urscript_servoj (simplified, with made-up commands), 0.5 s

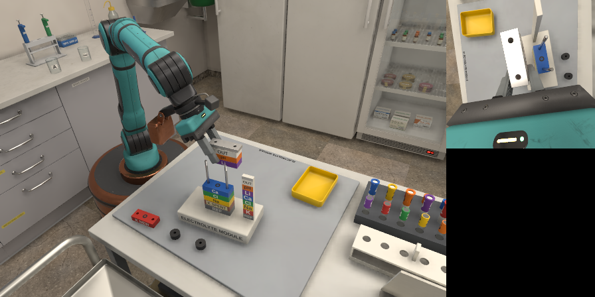R joints 2 15 76 17 66 141, 901 32 177, 39 26 -88, 55 -84 0, 30. Camera 1478 -254 649, -72 38 -58, 50 86 -7
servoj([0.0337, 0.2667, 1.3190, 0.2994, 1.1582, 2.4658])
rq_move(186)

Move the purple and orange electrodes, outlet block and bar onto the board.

servoj([-0.0358, 0.2158, 1.5826, 0.3059, 0.9376, 2.4685])
rq_move(255)
